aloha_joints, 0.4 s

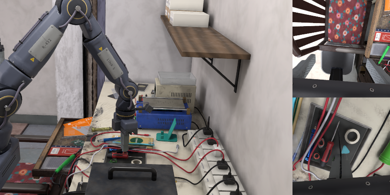R joints 43 27 -28 104 8 33 -7, 227 -569 71, 0 0 -100, -91 -43 0, 1. L joints -24 37 17 83 -27 76 49, 445 -13 294, 0 0 -100, 0 -100 0, 110. Torso joints 519. Camera -858 -594 651, 94 -4 -33, -2 -100 5
[-0.416, 0.643, 0.305, 1.455, -0.464, 1.329, 0.856, 1.00, 0.753, 0.477, -0.484, 1.808, 0.138, 0.582, -0.126, 0.01, 0.519]

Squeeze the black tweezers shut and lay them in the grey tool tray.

[-0.417, 0.643, 0.304, 1.455, -0.464, 1.329, 0.856, 1.00, 0.769, 0.492, -0.477, 1.812, 0.144, 0.562, -0.139, 0.00, 0.519]
